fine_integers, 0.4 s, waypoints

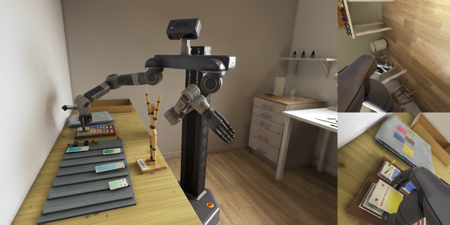R 427 -523 59, -2 -2 -100, -53 -85 3, 51, tips 15 14 124, 24 80 125, 6 80 125, -10 41 62, -21 40 56. L 199 341 186, -70 29 -65, -58 -76 29, 96, tips 15 12 123, 21 -106 124, 4 -106 125, -13 -107 122, -28 -104 102. Base. Camera 1054 718 533, -74 -61 -27, -64 77 1
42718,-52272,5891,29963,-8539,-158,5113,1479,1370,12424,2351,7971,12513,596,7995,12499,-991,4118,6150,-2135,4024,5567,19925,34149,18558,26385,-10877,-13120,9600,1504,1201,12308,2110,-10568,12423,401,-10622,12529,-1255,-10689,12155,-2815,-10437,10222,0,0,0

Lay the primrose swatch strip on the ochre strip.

42737,-52225,5182,29906,-8515,-198,3664,1498,1722,12352,2395,7835,12572,598,7885,12556,-1010,4051,6246,-2099,4026,5566,19933,34163,18549,26374,-10943,-13086,9600,1504,1201,12308,2110,-10568,12423,401,-10621,12529,-1255,-10689,12155,-2815,-10437,10222,33,47,5
